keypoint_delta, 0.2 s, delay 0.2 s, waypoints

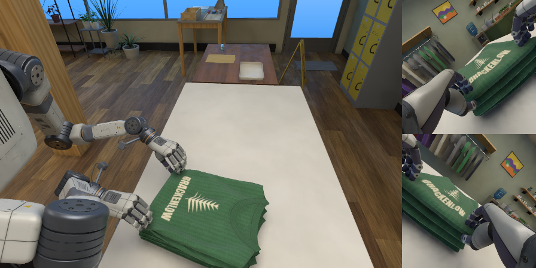R -197 628 416, 44 89 -10, 87 -45 -20, 24, tips 14 27 125, 21 66 126, 4 66 126, -12 65 121, -27 66 109. L -119 629 615, 37 90 -25, -74 45 50, 25, tips 15 -26 125, 21 -66 125, 4 -66 126, -13 -66 122, -28 -68 109. Base. Camera 711, -2 60 80, 100 3 0

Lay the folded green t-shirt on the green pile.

R500493501482506503501502499t501496500i500506500m500506500r500507500l500507500 L500492500485507509499503499t500504500i500494500m500494500r500493500l500493500 B500500500
